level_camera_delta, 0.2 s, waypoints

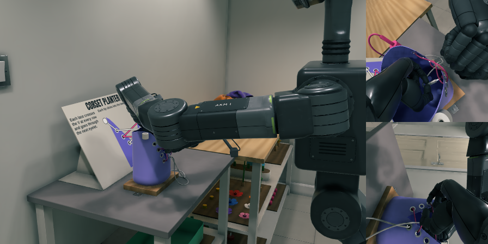R -42 367 1043, -76 55 33, -51 -21 -83, 6, tips 17 32 106, 18 63 107, 6 44 74, -9 40 66, -21 39 59. L -98 382 1080, -4 97 -24, -58 -22 -79, 0, tips 17 -36 106, 19 -53 108, 7 -45 63, -10 -42 56, -22 -42 51. Base. Camera 500, 0 25 97, 100 -1 0

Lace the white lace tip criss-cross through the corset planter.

R493502495510508505501t500500501i499500500m500500499r500500500l500500500 L498502494492497503501t500495498i500505497m500500500r500500500l500500500 B500500500
